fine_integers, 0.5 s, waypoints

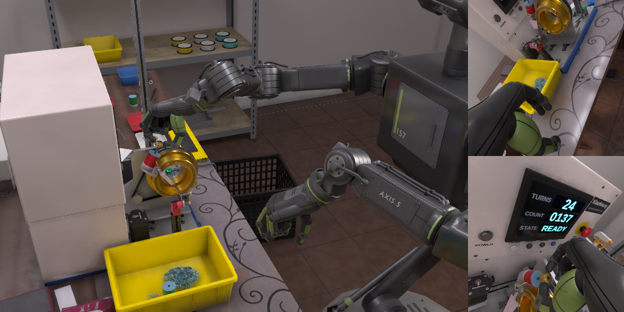R 651 -188 241, 30 2 -95, 70 -68 20, 9, tips 17 30 107, 18 63 108, 6 44 67, -10 41 60, -22 40 55. L 459 91 141, -1 0 -100, -81 58 0, 42, tips 15 -19 125, 24 -76 126, 6 -76 126, -10 -40 66, -21 -39 60. Camera 826 804 811, -29 -81 -52, -94 34 0
65138,-18804,24070,27589,12042,4377,871,1715,2951,10668,1766,6276,10834,617,4367,6740,-1018,4137,6024,-2174,3987,5464,45887,9126,14145,14347,-27873,-10,4223,1484,-1850,12480,2370,-7563,12557,638,-7584,12581,-968,-4035,6609,-2101,-3890,5961

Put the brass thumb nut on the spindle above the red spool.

65541,-18831,23412,27523,12019,4447,541,1669,3113,10520,1829,5800,10629,617,4360,6705,-996,4155,5974,-2133,3982,5468,45905,9149,14140,14350,-27874,-16,4218,1476,-1801,12481,2367,-7569,12554,637,-7575,12580,-967,-4036,6546,-2105,-3863,5974
